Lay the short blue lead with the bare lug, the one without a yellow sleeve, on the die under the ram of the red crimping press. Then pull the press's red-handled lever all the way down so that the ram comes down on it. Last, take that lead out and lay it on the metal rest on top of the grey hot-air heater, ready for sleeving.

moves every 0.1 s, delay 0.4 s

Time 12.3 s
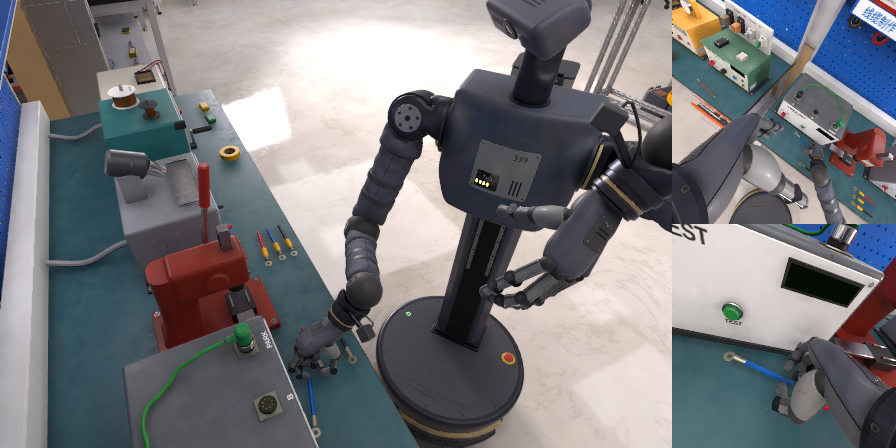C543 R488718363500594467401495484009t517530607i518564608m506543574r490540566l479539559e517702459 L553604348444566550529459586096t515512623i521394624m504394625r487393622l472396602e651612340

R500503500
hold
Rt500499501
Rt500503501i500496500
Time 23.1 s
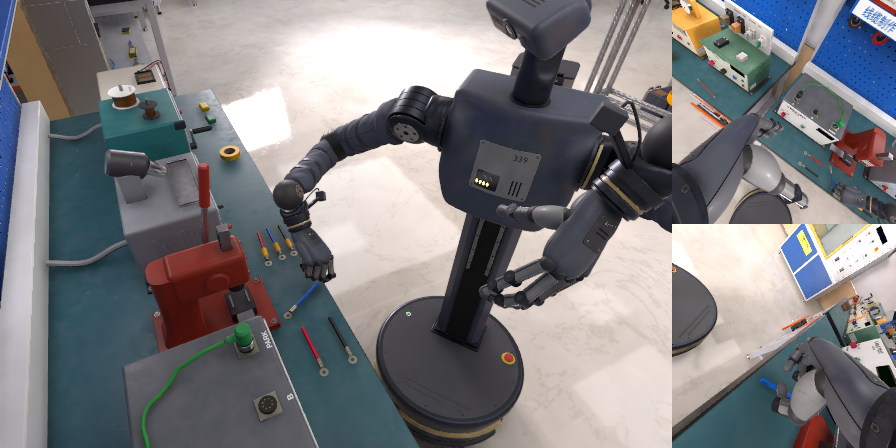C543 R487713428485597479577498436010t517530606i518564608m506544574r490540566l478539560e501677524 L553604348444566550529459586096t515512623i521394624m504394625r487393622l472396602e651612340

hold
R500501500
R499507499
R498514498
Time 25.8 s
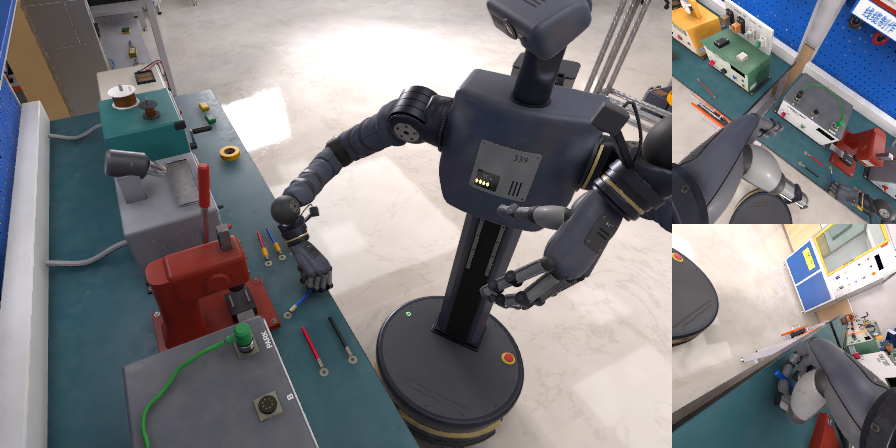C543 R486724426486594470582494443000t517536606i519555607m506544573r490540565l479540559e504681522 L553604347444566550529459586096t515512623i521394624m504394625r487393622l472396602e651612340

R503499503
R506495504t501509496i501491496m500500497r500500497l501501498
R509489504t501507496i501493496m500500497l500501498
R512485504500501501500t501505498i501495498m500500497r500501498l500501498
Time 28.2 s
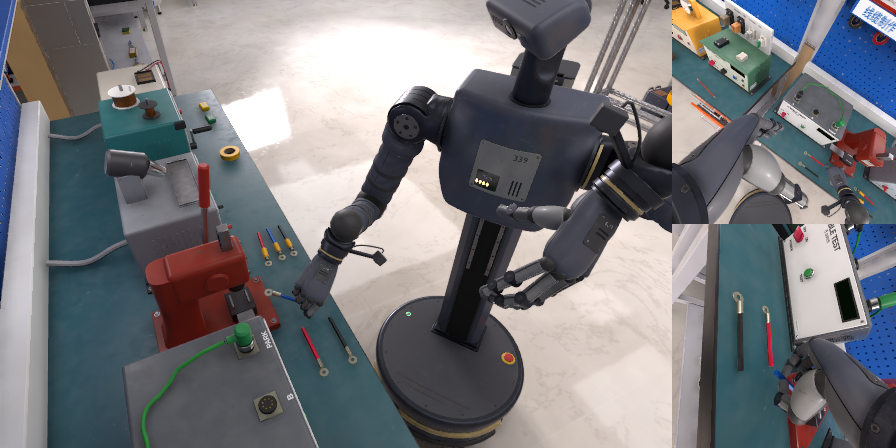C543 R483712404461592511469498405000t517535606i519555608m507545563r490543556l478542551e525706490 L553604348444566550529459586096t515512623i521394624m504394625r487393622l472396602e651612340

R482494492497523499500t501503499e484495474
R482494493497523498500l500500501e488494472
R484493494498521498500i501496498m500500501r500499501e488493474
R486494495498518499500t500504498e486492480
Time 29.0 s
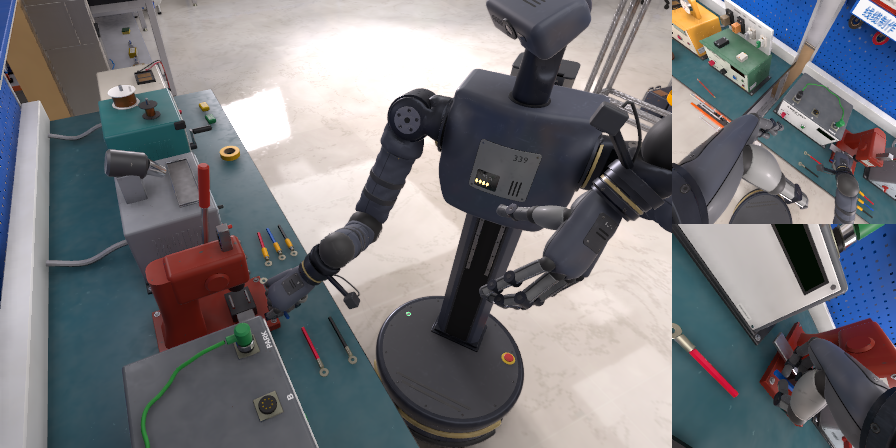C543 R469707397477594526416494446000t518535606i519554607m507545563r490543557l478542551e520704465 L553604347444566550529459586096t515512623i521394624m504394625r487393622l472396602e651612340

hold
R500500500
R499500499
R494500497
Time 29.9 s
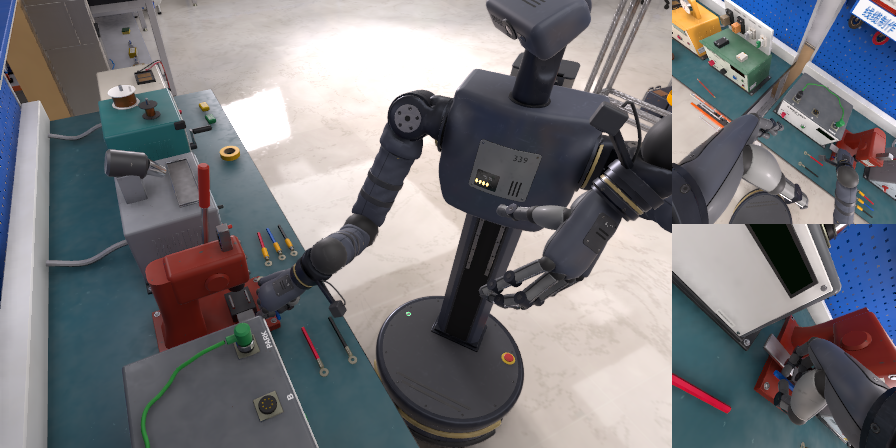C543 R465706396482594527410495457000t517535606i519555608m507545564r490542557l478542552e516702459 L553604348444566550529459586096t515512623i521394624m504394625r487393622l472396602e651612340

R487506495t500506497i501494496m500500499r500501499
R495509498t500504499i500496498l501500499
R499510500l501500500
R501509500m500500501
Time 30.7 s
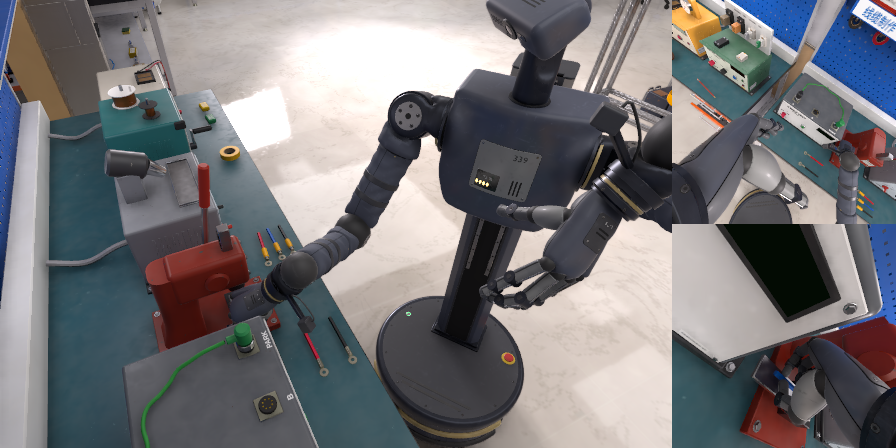C543 R451710390482594528409495458000t517536607i519555608m507545563r490543556l478542551e511698455 L553604348444566550529459586096t515512623i521394624m504394625r487393622l472396602e651612340

Rt500501499i500499499
Rt500499500i500501500
Rt500498500i500502500
Rt500496501i500504500
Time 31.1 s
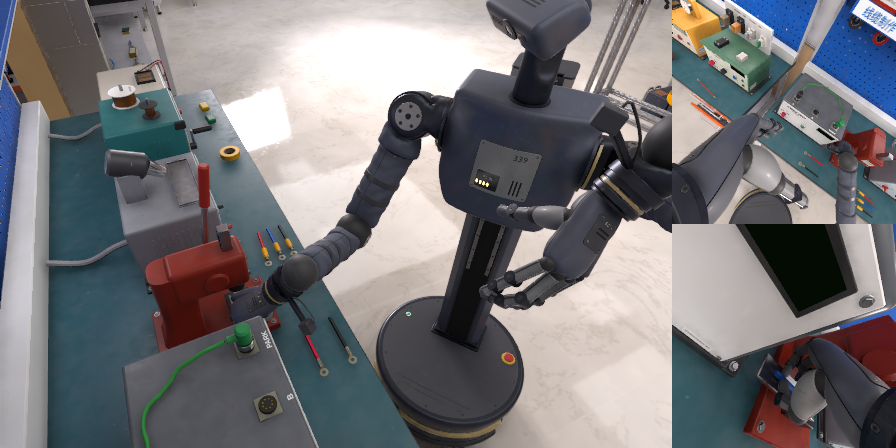C543 R452711390482594527409495458000t517536607i519555608m507545564r490543556l478542551e512699455 L553604347444566550529459586096t515512623i521394624m504394625r487393622l472396602e651612340

Rt500495501i499505500
Rt500497500i499505500m500499502r500499502l500499502
hold
hold
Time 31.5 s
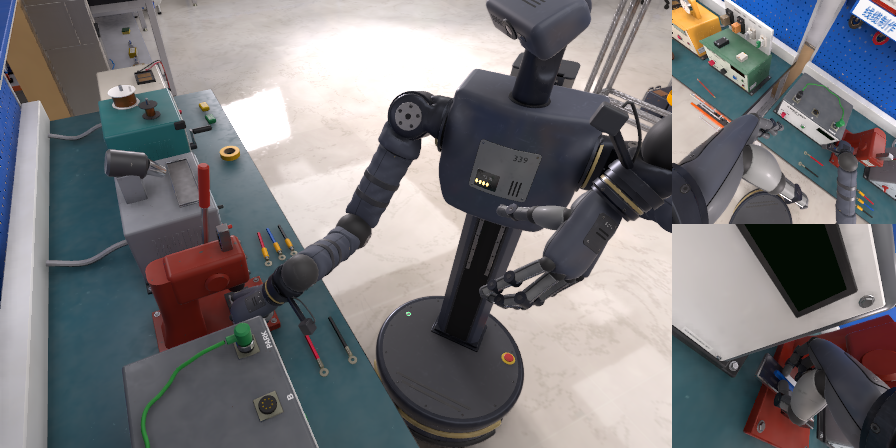C543 R452711390482594527409495458001t517534607i519556608m507545564r490543556l478542551e512699455 L553604347444566550529459586096t515512623i521394624m504394625r487393622l472396602e651612340

Rt500501500m500500504r500498503l501499502
R500498500m500500506r500498503l501498503
R500493500m500500506r500498504l501498503
R502488500m500500504l501499503
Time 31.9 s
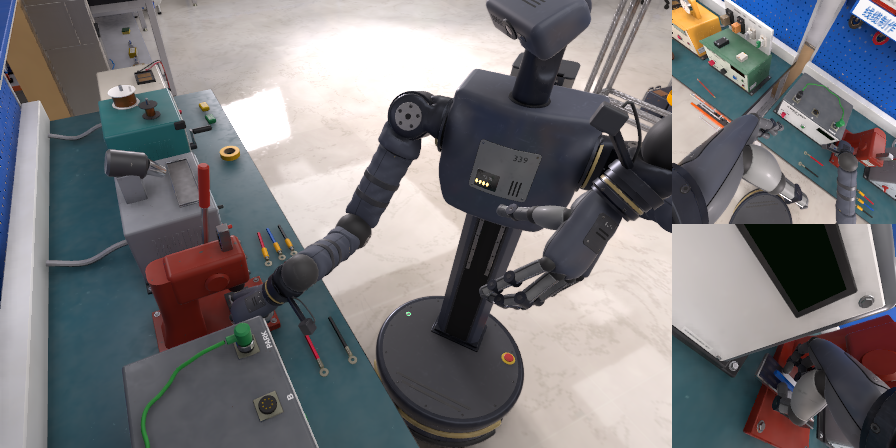C543 R452711390482594527409495458007t517531607i518562608m507544566r490542558l478541553e512699455 L553604347444566550529459586096t515512623i521394624m504394625r487393622l472396602e651612340

R511485502r500500502
R523483504m500500502r500500502
R534485506r500500502l500500501
R538489507r500500502l500500501
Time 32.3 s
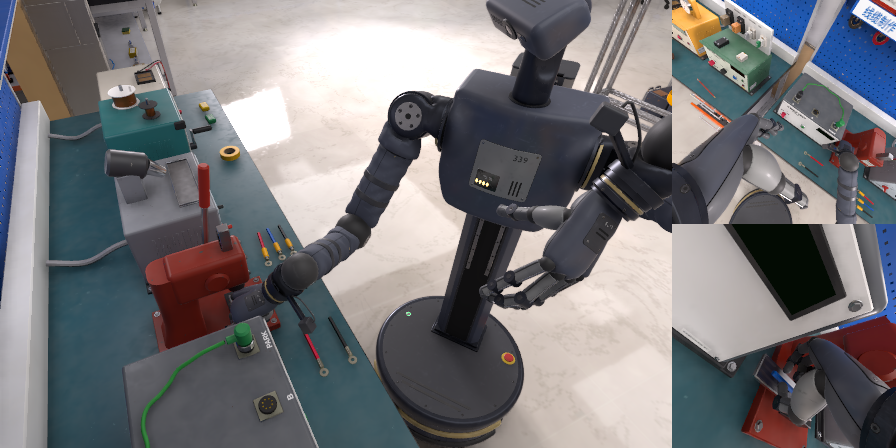C543 R452709390482594527409495458006t517532607i518562608m507544572r490540562l479538556e511699455 L553604347444566550529459586096t515512623i521394624m504394625r487393622l472396602e651612340

R532493506r500500502
R522496504l500501501
R511498502
hold
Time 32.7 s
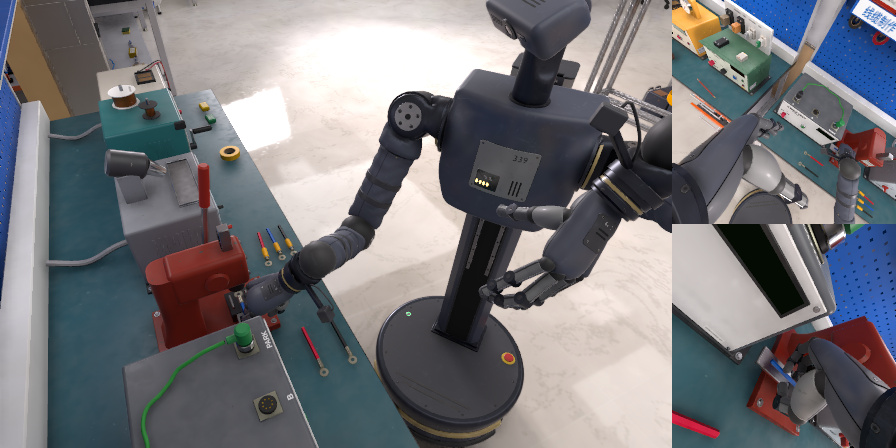C543 R463703392481594527410494458006t517532607i518562608m507544574r490540564l479538558e514700454 L553604348444566550529459586096t515512623i521394624m504394625r487393622l472396602e651612340

hold
hold
R500500500
Rt501497504i499504505m499500504r500500501
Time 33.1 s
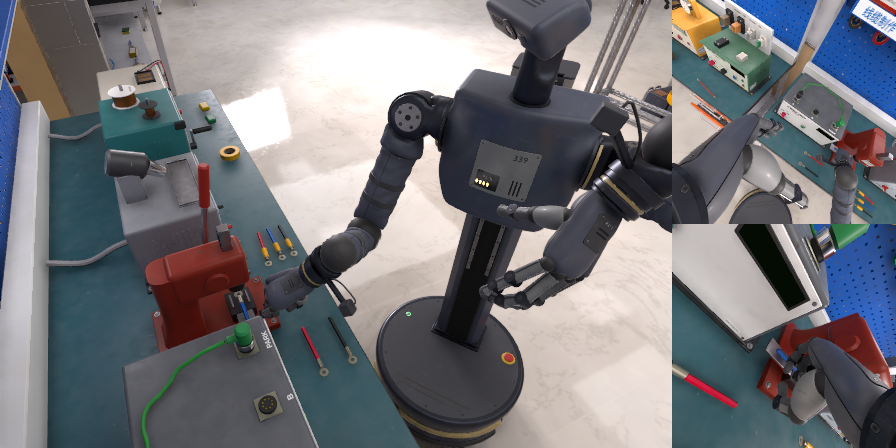C543 R471701394482594527409495458006t517532607i518562608m507544574r490540566l479539559e518702455 L553604347444566550529459586096t515512623i521394624m504394625r487393622l472396602e651612340

Rt501485514i497517515m499504521r500499513l501498505
Rt500472517i499532516m497525542r498511539l501500526
Rt498463511i501536509m496548544r497544553l497524546
Rt499474504i505525501m497557528r496561541l492559539
Rt498484499i505511498m501533510r499550516l492562516
Rt499493498i504503499m502518500r501525501l497538498
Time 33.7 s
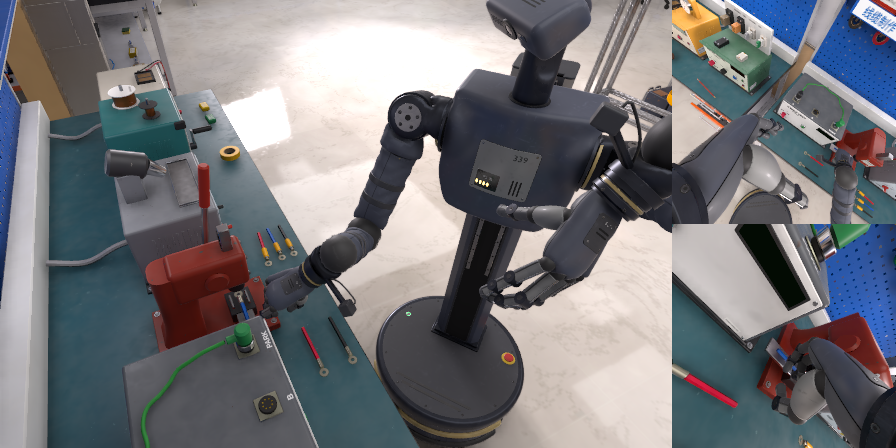C543 R471701394482594527409495458013t518527612i516568615m506543581r490539569l479539560e518702455 L553604348444566550529459586096t515512623i521394624m504394625r487393622l472396602e651612340

Rt499496499m501508499r501513498l500516494
Rl500506497
hold
R502500502499500499500t500512501i500488501m500492500r500494499l500494503
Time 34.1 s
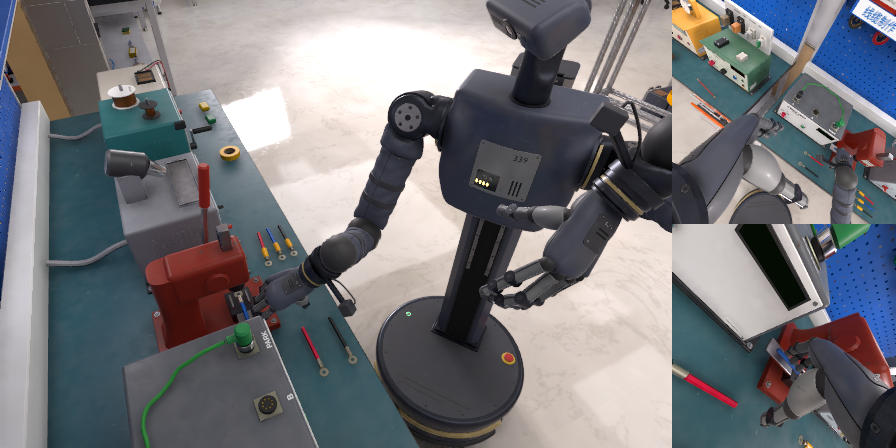C543 R471701394482594527409495458095t516492624i519604624m503599626r487594624l472588609e518702455 L553604347444566550529459586096t515512623i521394624m504394625r487393622l472396602e651612340

R505500508496497497500i500483501m500487500r500488499l500491505
R509500517492494495500t500513501i500484501m500488500e506507524
R513499528488491492500t500513500i500486500m500488500r500488500l500491503e510510537
R514496538485488488500t499513500i500494500m500488500r500487500l500488502
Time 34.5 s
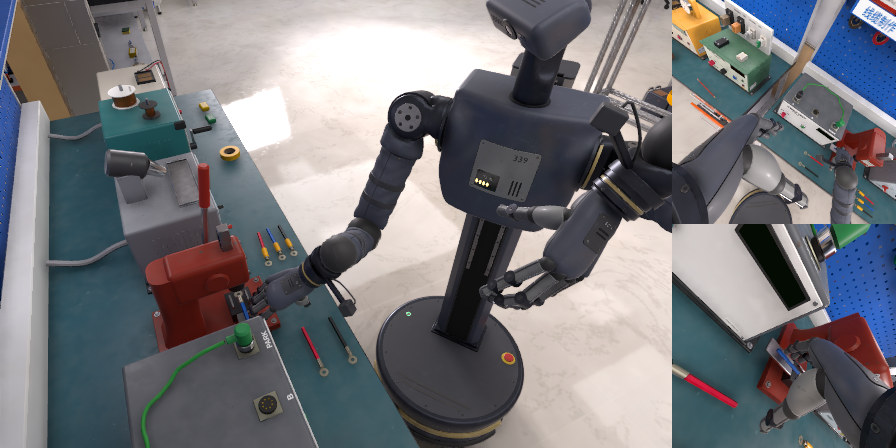C543 R471701394482594527409495458096t515487623i521605624m504607625r487607622l472603603e518702455 L553604347444566550529459586096t515512623i521394624m504394625r487393622l472396602e651612340

R510491546482486486500i500494500m500488500r500487500l500494501e508507552
R503484548481486484500t500504500m500495500r500495500e501501550
R493478548481487483500t501500500i500499500m500501500r500497500l500499499
R484473545482489482500t501505500i500496500m500499500e489494521
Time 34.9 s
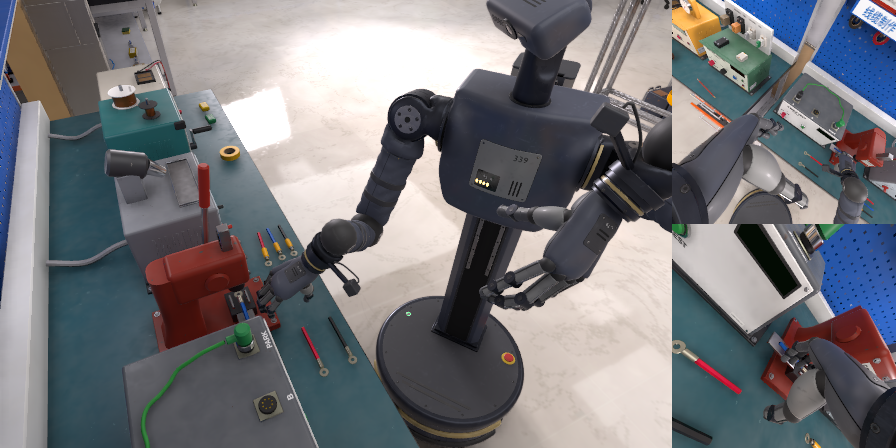C543 R474701400487598516413497451071t515503624i521586625m504592625r488593621l472592608e521704464 L553604347444566550529459586096t515512623i521394624m504394625r487393622l472396602e651612340

R478471540483490482500t500501500i500499500m500499500l500498500e473488525
R472468536483492483500t500506500i500496500m500497500e464481533
R469467533484494484500t499499500i500501500e464476537
R467466530485497485500e467472537
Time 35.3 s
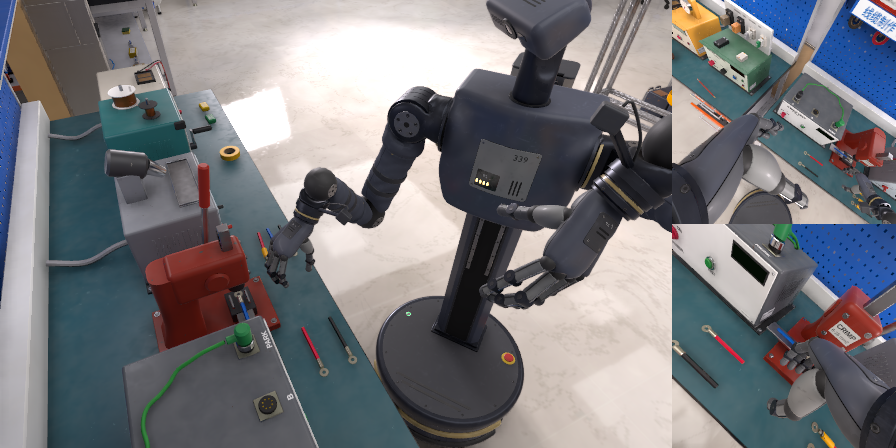C543 R476695419510599488424499435055t515512624i521581625m504583625r488582621l472585609e523706484 L553604348444566550529459586096t515512623i521394624m504394625r487393622l472396602e651612340

R466466527485499485500e471470537
R465466524486502487500t500499500e475471530
R465466522487505489500e479472524
R466465521488507490500e481476515
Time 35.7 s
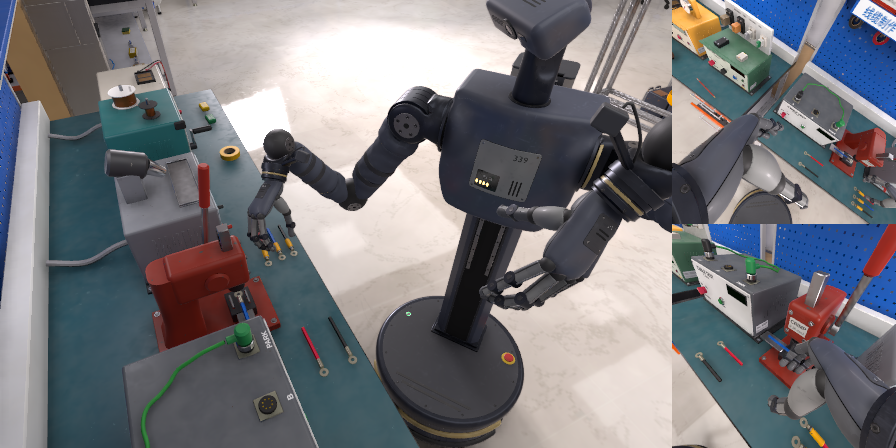C543 R466681434536587467433500426049t515516624i521578625m504581625r488581621l472583609e510698497 L553604347444566550529459586096t515512623i521394624m504394625r487393622l472396602e651612340

R467464519488509491500
R468462515488511493500
R470460510489513495500
R473457503489515497500
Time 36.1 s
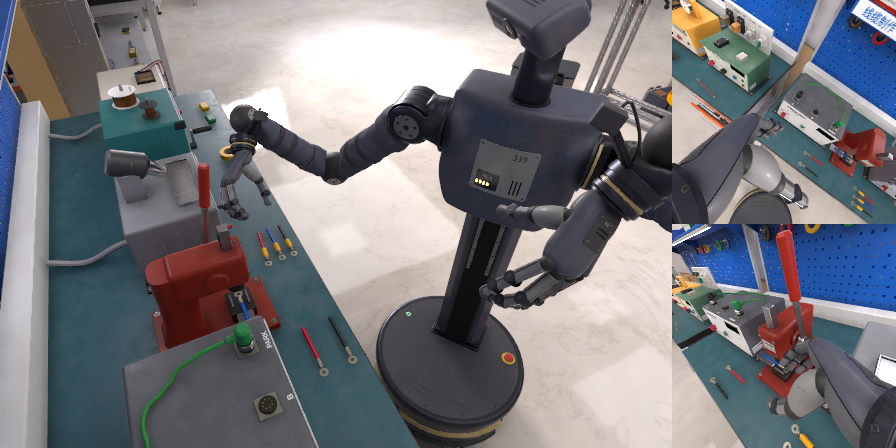C543 R451666445550570449431498428052t515514624i521580625m504580625r488581621l472583609e499686510 L553604348444566550529459586096t515512623i521394624m504394625r487393622l472396602e651612340

R480456493489516498500
R488458484489517500500
R498465474489516501500
R505475471490514502500
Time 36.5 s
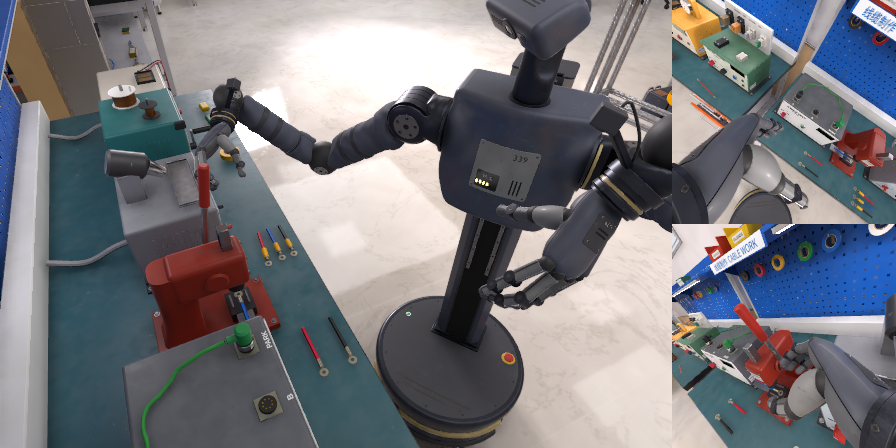C543 R437649451548554431420494440052t515514624i521580625m504580625r488581621l472583609e491679510 L553604348444566550529459586096t515512623i521394624m504394625r487393622l472396602e651612340

R508484475492511502500
R507491484495507501500
hold
R501500499
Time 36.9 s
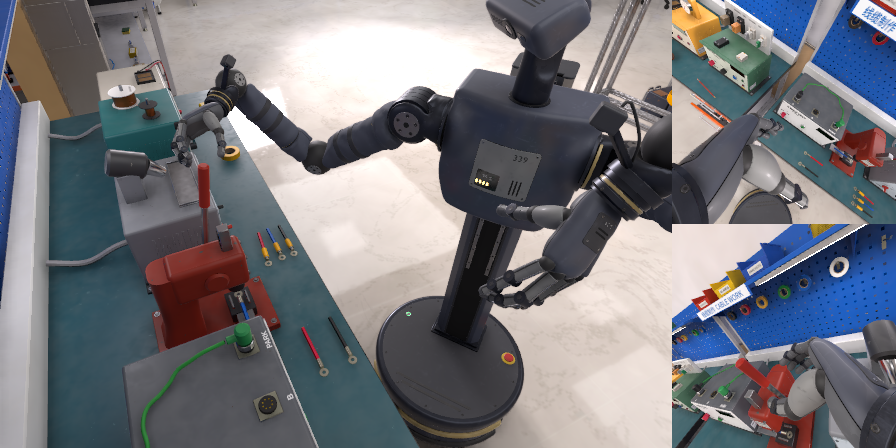C543 R431631444529541413408487463052t515514624i521580625m504580625r488581621l472583609e488677507 L553604348444566550529459586096t515512623i521394624m504394625r487393622l472396602e651612340

hold
hold
R502503492
R503506484
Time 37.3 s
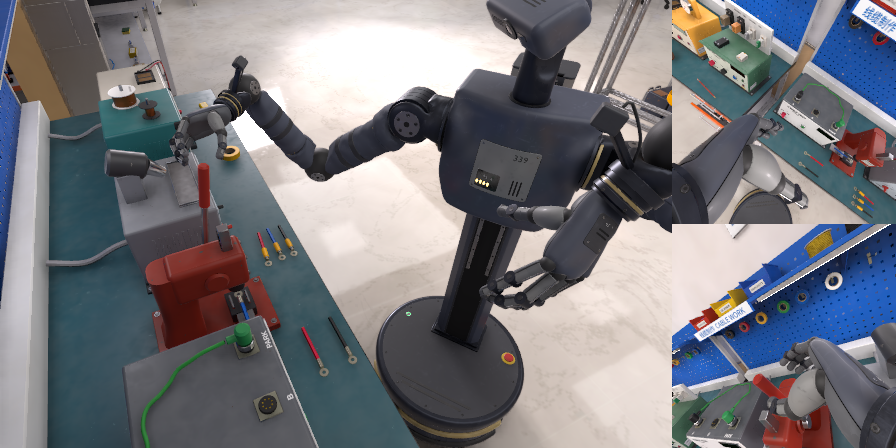C543 R433626436519534408405483474052t515514624i521580625m504580625r488581621l472583609e490681504 L553604347444566550529459586096t515512623i521394624m504394625r487393622l472396602e651612340

R506510474
R509513466
R515516462
R521517465500500501500
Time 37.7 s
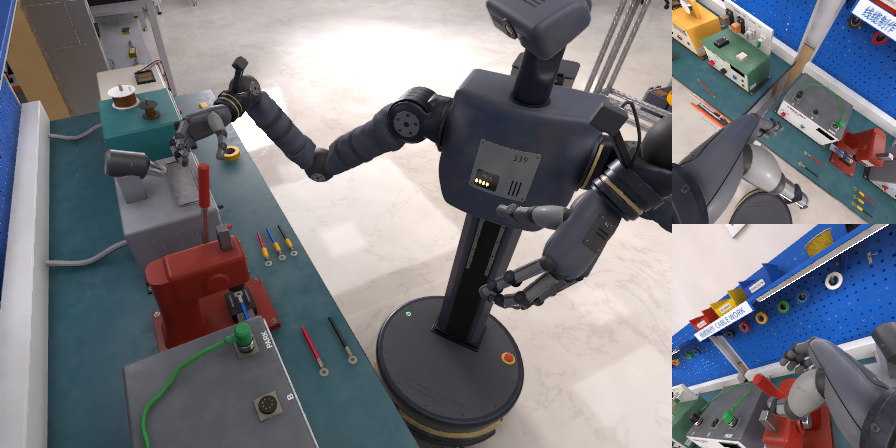C543 R433626435519534408405483474052t515514624i521580625m504580625r488581621l472583609e490681503 L553604348444566550529459586096t515512623i521394624m504394625r487393622l472396602e651612340

R525514483499497505500
R526511501499494510500
R524510511499492513500
R522511512500490515500
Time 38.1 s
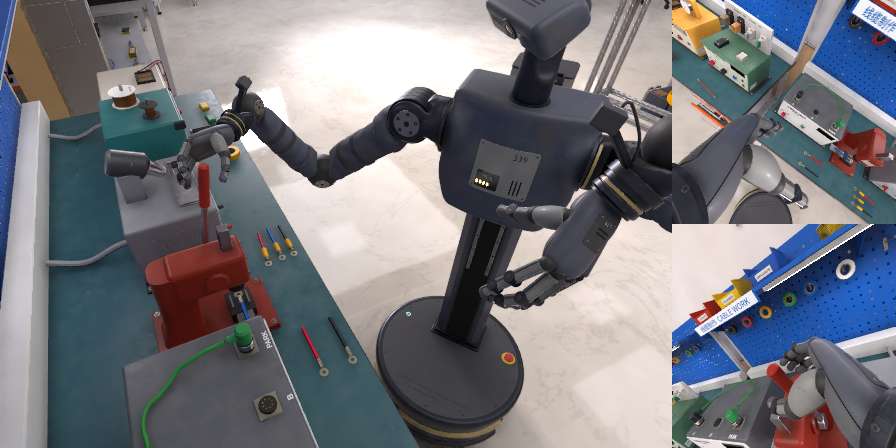C543 R437632422519534408405483474052t515514624i521580625m504580625r488581621l472583609e492684500 L553604347444566550529459586096t515512623i521394624m504394625r487393622l472396602e651612340

R520512510501490516500l500497500
R519513510501491515500l500496501
R519514510501492515500
R518515510502492516500l499496501
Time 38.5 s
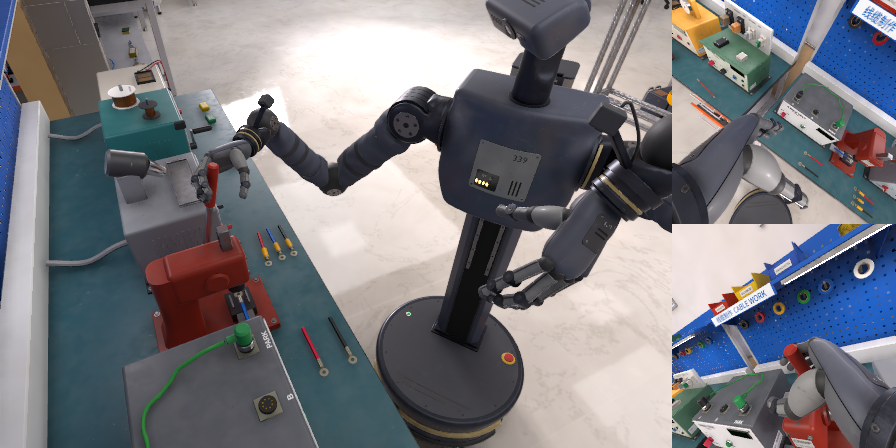C543 R447637419521535409410471468052t515514624i521580625m504580625r488581621l473585609e500691500 L553604348444566550529459586096t515512623i521394624m504394625r487393622l472396602e651612340

R517516510502492516500l499495501
R515517509502493516500
R514518509502494517500i499500501l500495500
R513519509503494517500
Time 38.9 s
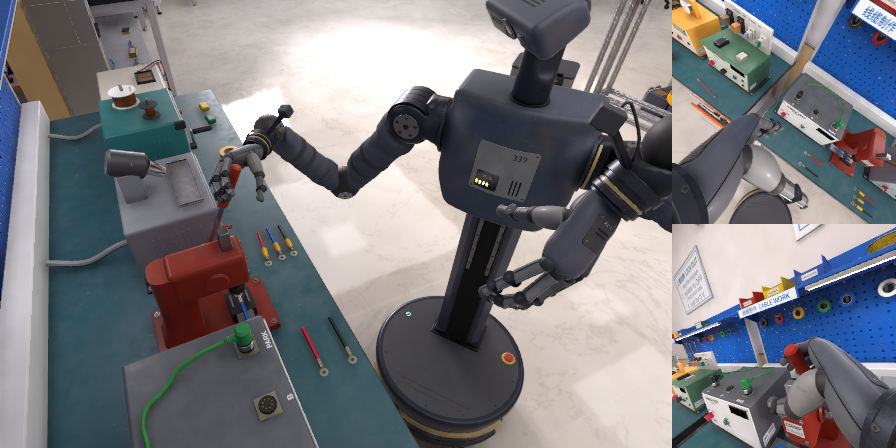C543 R455643424523541412424451457052t515514624i521580625m504580625r488581621l473585609e508695502 L553604348444566550529459586096t515512623i521394624m504394625r487393622l472396602e651612340

R512519508503494516500l500495500
R510519508503495516500i500499500
R509520508503496517500
R508521508503496517500
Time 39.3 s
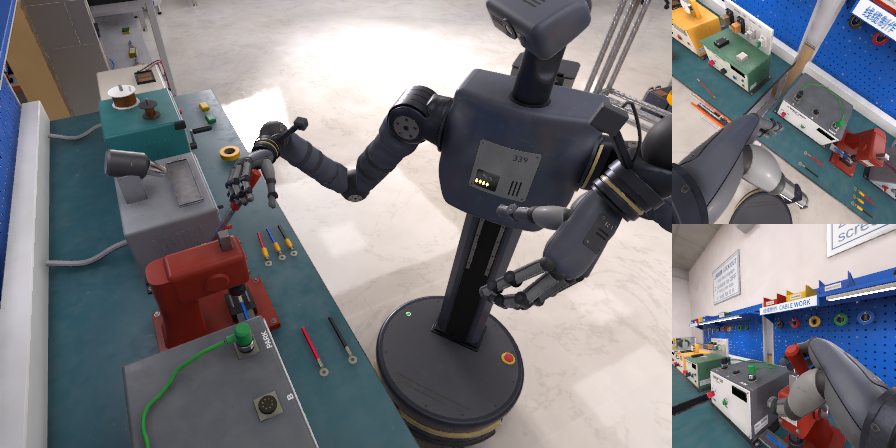C543 R461650428521549415443436449052t515514624i521581625m504580625r488581621l472584609e515699503 L553604347444566550529459586096t515512623i521394624m504394625r487393622l472396602e651612340

R507520507503497517500i501499499
R506521507503498517500
R505521507503498517500
R504521506503498517500i501500500l499496501
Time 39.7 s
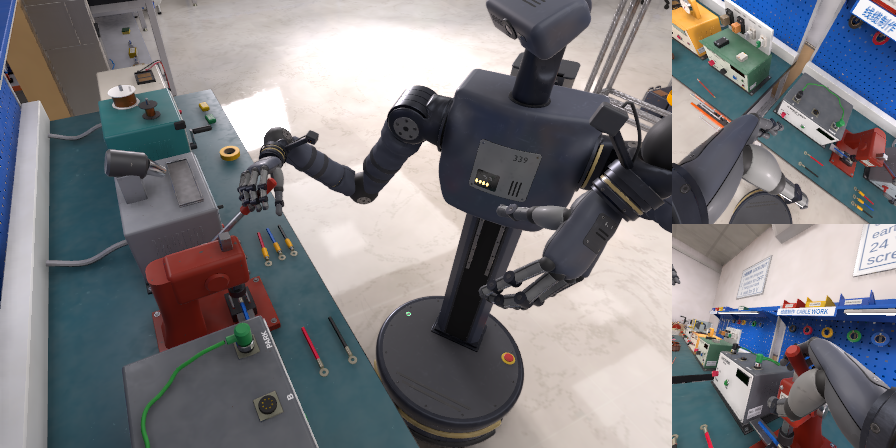C543 R465658431513557419465426443052t515514624i520580626m504580625r488581621l473582609e522701503 L553604347444566550529459586096t515512623i521394624m504394625r487393622l472396602e651612340

R503521506503499517500
R502521506503499518500i500501500l499497501
R500522505504500518500
R500522504503501518500
